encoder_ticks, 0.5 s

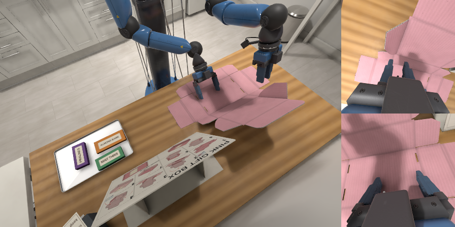R joints -48 -2 82 -40 -55 64, 461 32 21, 70 0 -71, 0 -100 0, 94. L joints -5 15 98 -3 -93 11, 592 182 171, 35 2 -94, 11 -99 2, 28. Torso joints 785. Base. Camera 811 -344 692, -45 19 -87, 49 87 -6
1505,2030,2987,1597,1427,2772,94,1992,2220,3161,2017,994,2169,28,785,0,0,2048

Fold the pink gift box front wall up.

1588,2138,2970,1825,1261,2577,94,2012,2113,3337,2067,911,1974,16,785,0,0,2048
